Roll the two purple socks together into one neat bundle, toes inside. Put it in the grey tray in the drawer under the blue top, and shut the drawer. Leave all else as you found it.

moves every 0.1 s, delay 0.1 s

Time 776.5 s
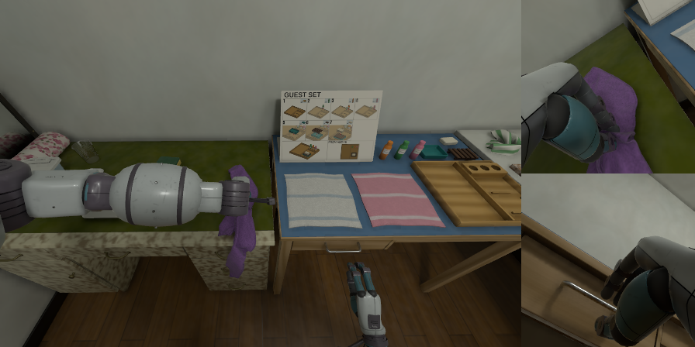C546 R577684312499523597499403523026t521535653i530581654m505581654e632624188 L484657366499600508513508401000t519453653i530437655m505437655e378573308 E500546

L498499523501491500500
L497501522501491500500
L497501522501492500500
L496501522500492500500
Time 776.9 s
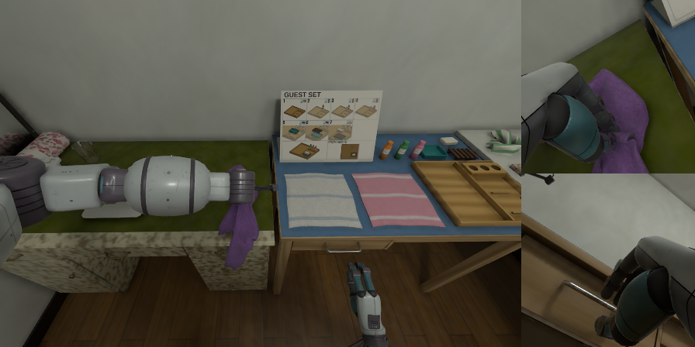C546 R577684312499523597499403523026t521535653i530581654m505581654e632624188 L483657375498600509525509404000t519453653i530438655m505437655e383574311 E500546

L495500522500492501500e511499507
L494500522500493501500e510498507
L494499522501493500500e509499506
L493501522501493500500e508501504
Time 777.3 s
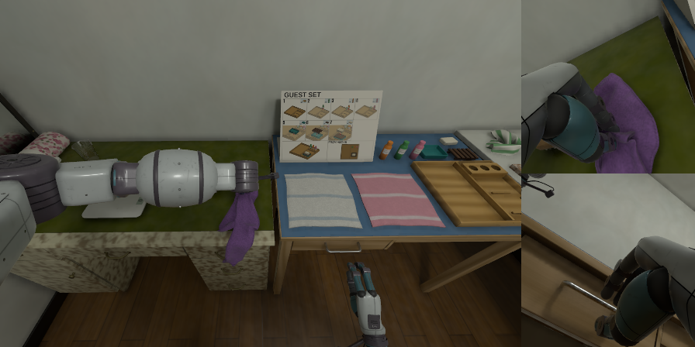C546 R577684312499523597499403523026t521535653i530581654m505581654e632624188 L481657384497600508535509407000t519453653i530438655m505437655e387574314 E500546

L493500522501493500500e509501505
L493500522500493500500e510501505
L493501520500493500500e509501505
L496499513
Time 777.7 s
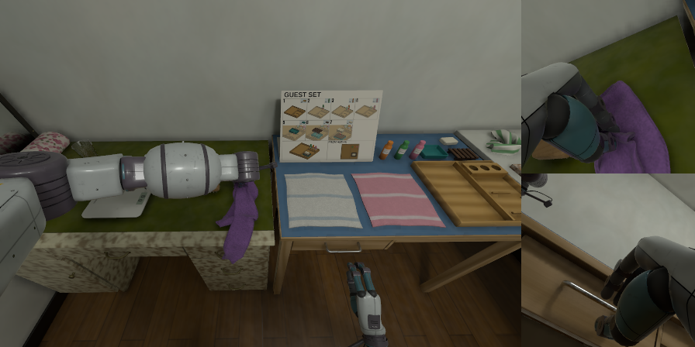C546 R577684312499524597499403523026t521535653i530581654m505581654e632624188 L478658393496600508544509411000t519453653i530438655m505437655e391575316 E500546

hold
hold
hold
hold
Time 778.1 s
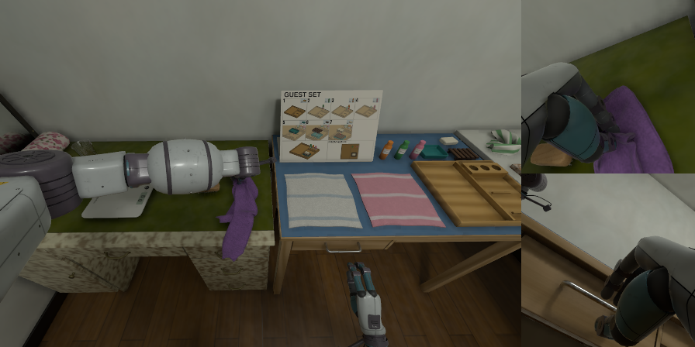C546 R577684312499523597499403523026t521535653i530581654m505581654e632623188 L477657396496600508547509412000t519453653i530438655m505437655e392574316 E500546

hold
hold
hold
L500487496500503500500
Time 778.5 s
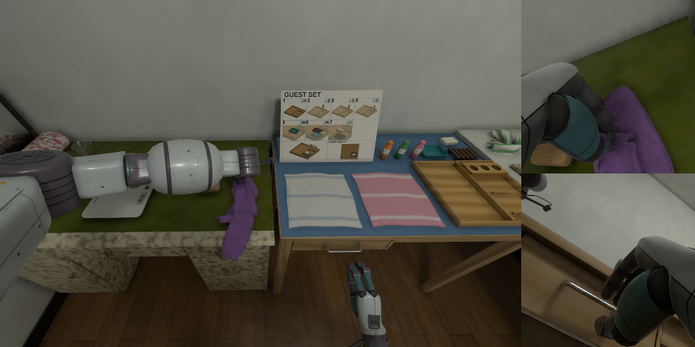C546 R577684312499523597499403523026t521535653i530581654m505581654e632623188 L477657396496600508547509412000t519453653i530438655m505437655e392574316 E500546

L501474491499507500500
L502465488499510499500e482480496
L502467487498510499500e482479496
L502468486498510499500e483480495
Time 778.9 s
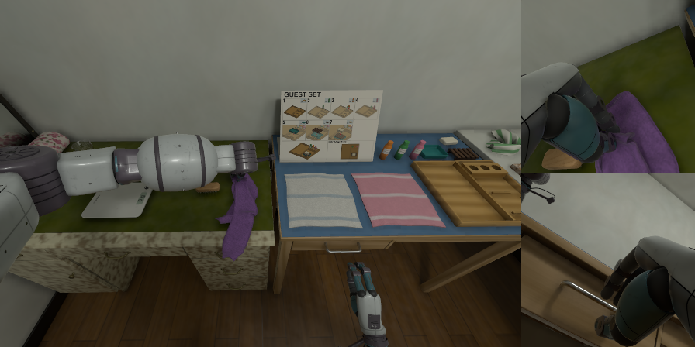C546 R577684312499523597499403523026t521535653i530581654m505581654e632623188 L478649393497600508540508409000t519453653i530438655m505437655e388570315 E500546

L503469485497511500500e482481494
L503469484497512500500e483481494
L503471482497512500500e483482493
L503471481497512499500e483482492
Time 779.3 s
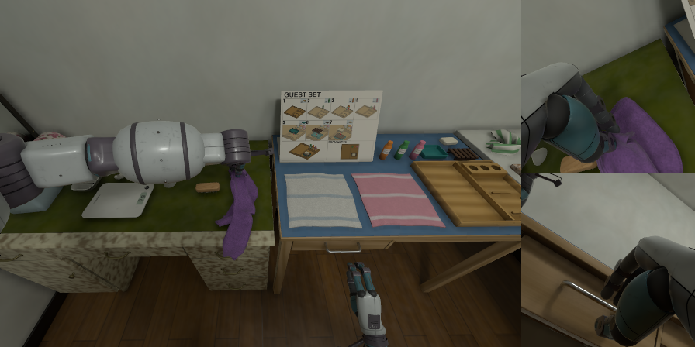C546 R577684312499523597499403523026t521535653i530581654m505581654e632624188 L479636387498600505525506403000t519453653i530438655m505437655e381562313 E500546

L504471480497513499500e484482492
L504472479496513500500e484483492
L504473479496513500500e485483492
L504473479497513500500e485484491
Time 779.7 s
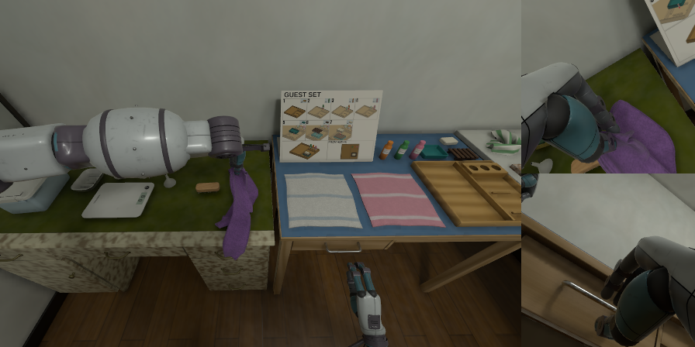C546 R577684312499523597499403523026t521535653i530581654m505581654e632624188 L480625379499600502508502400000t519453653i530438655m505437655e374555310 E500546

L505474478497514500500e487483492
L506474477496514500500
L506476476496513500500
L507478474496513500500
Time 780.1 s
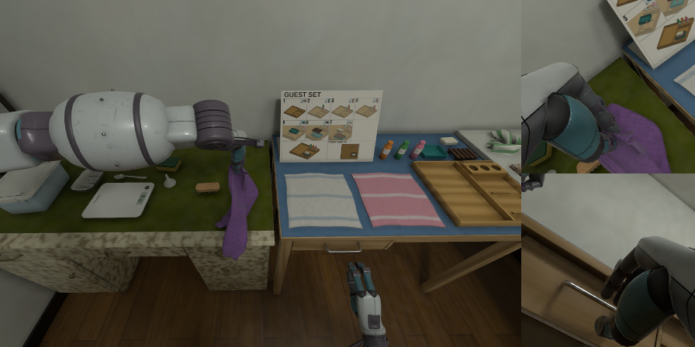C546 R577684312499523597499403523026t521535653i530581654m505581654e632624188 L482614370498600499489499401000t519453653i530438655m505437655e369548307 E500546

L508480473496513500500
L509481473496513501500e496487497
L510482472497513501500e497486498
L511483472497513501500e496487498
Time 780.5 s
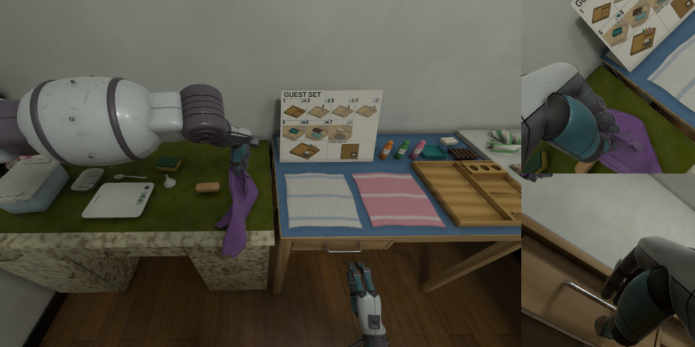C546 R577684312499523597499403523026t521535653i530581654m505581654e632624188 L485605358497600495471494405000t519453653i530438655m505437655e366544305 E500546

L511484471496514501500e498489499
L510482472496514501500
L510483472496513501500
L510483472497513501500
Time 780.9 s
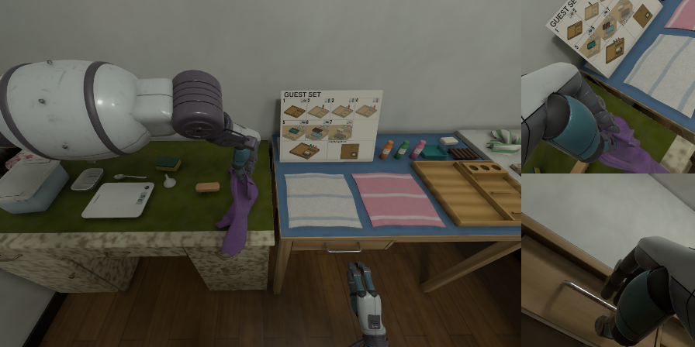C546 R577684312499523597499403523026t521535653i530581654m505581654e632623188 L489598347494600492453490412000t519453653i530438655m505437655e365539304 E500546

L510485473497512501500
L507490482497508501500
L503495494498503500500
hold
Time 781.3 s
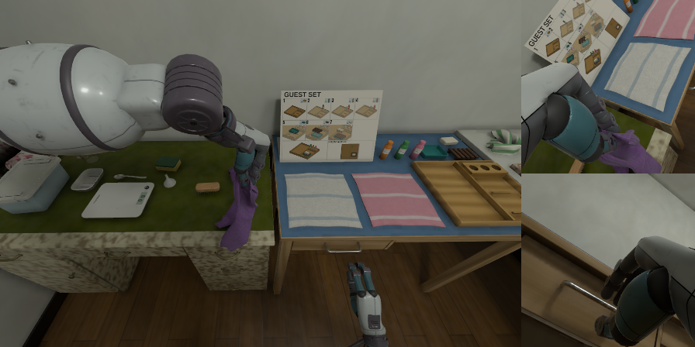C546 R577684312499523597499403523026t521535653i530581654m505581654e632623188 L493592336491599490440487421000t519453653i530438655m505437655e366536305 E500546

hold
hold
hold
hold
